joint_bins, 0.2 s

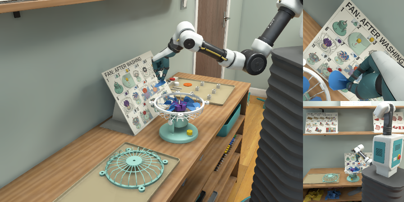R joints 28 -2 90 -20 -86 27, 565 -263 220, -2 0 -100, 86 -51 -2, 0, tips 15 39 125, 16 53 126, 6 45 65, -10 42 58, -21 41 53. Torso joints 455. Base. Camera 824 870 627, -17 -90 -41, -98 20 -2

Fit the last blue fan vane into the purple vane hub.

128 128 128 128 128 128 0 128 128 128 128 128 128 128 128 128 128 128 128 128 128 128 128 112 115 144
